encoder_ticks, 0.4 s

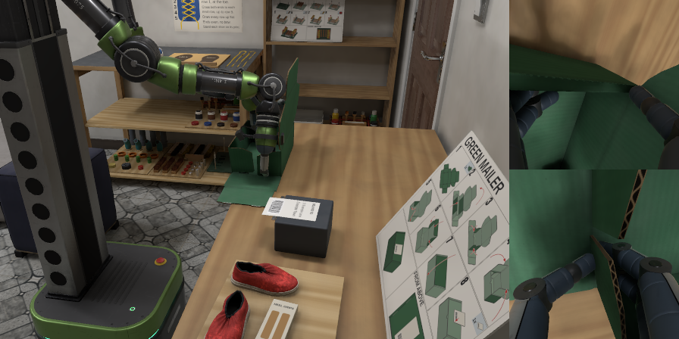R joints -14 32 50 -27 -90 -76, 620 -107 818, -4 21 -98, -1 98 21, 0, tips 0 -6 142, 12 8 147, -12 8 147. L joints -23 1 87 -70 -39 -104, 617 117 875, 57 14 -81, 78 20 59, 72, tips 0 45 145, 12 -44 146, -12 -44 147. Torso joints 695. Base. Camera 795 -1217 1378, -17 88 -44, 98 18 -1
1890,2412,2612,1746,1022,1185,0,0,-6,142,12,8,147,-12,8,147,1786,2056,3042,1249,1607,862,72,0,45,145,12,-44,146,-12,-44,147,695,0,0,2048

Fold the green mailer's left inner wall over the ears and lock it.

1888,2418,2580,1746,1035,1193,0,0,4,138,12,-5,141,-12,-5,141,1796,2055,3017,1228,1643,883,71,0,45,146,12,-43,146,-12,-44,147,694,0,0,2048
